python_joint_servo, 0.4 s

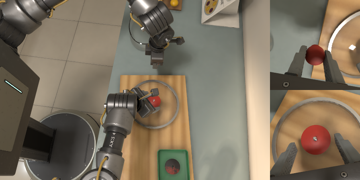R joints 91 -6 -99 85 -58 -26 -43, 567 144 66, 45 36 -82, 63 -78 0, 72. L joints 112 33 -120 90 -72 18 146, 574 304 109, 0 0 -100, 2 -100 0, 32. Torso joints 677. Base. Camera 530 -146 909, -4 37 -93, 100 7 -1
right.servo_j([1.586, -0.098, -1.728, 1.489, -1.013, -0.450, -0.749])
right.gripper.move(0.072)
left.servo_j([1.946, 0.567, -2.095, 1.563, -1.258, 0.320, 2.555])
left.gripper.move(0.032)
torso.move(0.677)
base.move(0.000, 0.000, 0.000)

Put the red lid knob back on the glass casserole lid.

right.servo_j([1.589, -0.011, -1.744, 1.778, -1.092, -0.559, -0.556])
left.servo_j([1.914, 0.391, -2.032, 1.554, -1.248, 0.326, 2.734])
left.gripper.move(0.018)
